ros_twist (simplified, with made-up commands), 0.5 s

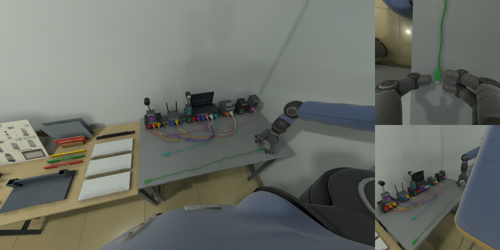R 458 -638 826, 0 -3 -100, 100 7 0, 21, tips 0 -23 159, 15 21 160, -15 22 160. Base. Head -12 50. Camera 129 -26 1618, 63 -13 -77, -21 -98 -1

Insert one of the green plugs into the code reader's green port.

twist: {linear: {x: 0.005, y: -0.007, z: -0.088}, angular: {x: -0.01, y: 0.05, z: 0.00}}
gripper: {position: 0.013}
thumb: {thumb_x: 0.000, thumb_y: 0.010, thumb_z: 0.000}
index: {index_x: 0.000, index_y: -0.010, index_z: 0.000}
middle: {middle_x: 0.000, middle_y: -0.011, middle_z: 0.000}
cmd_vel: {linear: {x: 0.000, y: 0.000}, angular: {z: 0.000}}
head: {pan: 0.00, tilt: 0.00}
